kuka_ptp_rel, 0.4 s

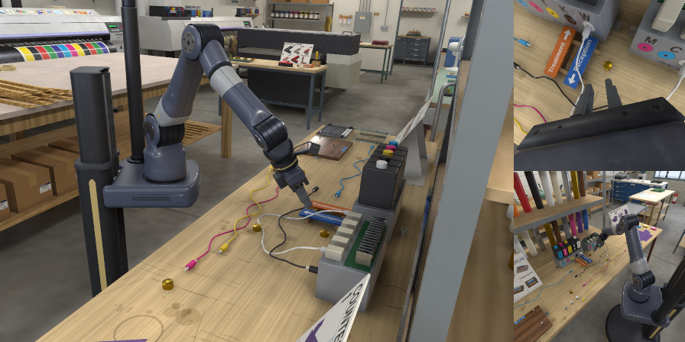R joints 50 41 79 34 49 -81, 481 -358 102, 48 9 -87, 17 -99 0, 24. Torso joints 523. Base. Camera 249 -1365 585, 9 93 -37, 100 -8 4

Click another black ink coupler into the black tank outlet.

PTP_REL {A1 -9.52, A2 -2.32, A3 4.98, A4 1.78, A5 0.93, A6 -7.69}
